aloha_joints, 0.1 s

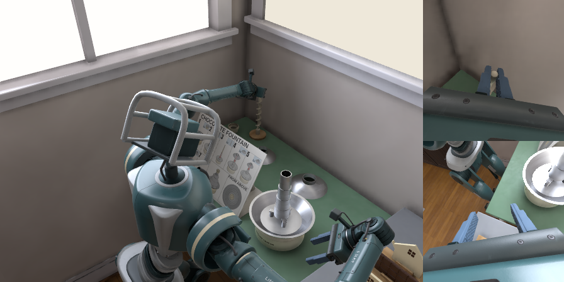R joints 111 87 -101 103 -41 109 -95, 292 -349 242, -39 59 -70, 83 55 0, 66. L joints 104 33 -121 41 -109 36 54, 778 458 262, 79 37 -50, 43 -90 1, 11. Torso joints 314. Base. Camera -336 -775 1167, 45 67 -59, 82 -57 -3
[1.821, 0.571, -2.118, 0.715, -1.909, 0.632, 0.950, 0.10, 1.932, 1.520, -1.761, 1.804, -0.709, 1.896, -1.663, 0.60, 0.314, 0.000, 0.000, 0.000]

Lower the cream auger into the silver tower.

[1.831, 0.571, -2.112, 0.713, -1.899, 0.642, 0.933, 0.00, 1.932, 1.521, -1.761, 1.805, -0.709, 1.897, -1.663, 0.60, 0.314, 0.000, 0.000, 0.000]
